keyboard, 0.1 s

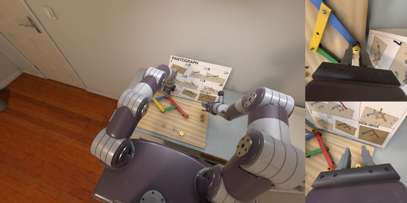R 362 718 444, -13 71 69, 98 0 18, 34. L 117 783 572, 1 100 0, 50 0 87, 23. Base. Head 19 57. Camera 840, 0 84 54, 100 0 0

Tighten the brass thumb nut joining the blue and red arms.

L> e11 x23
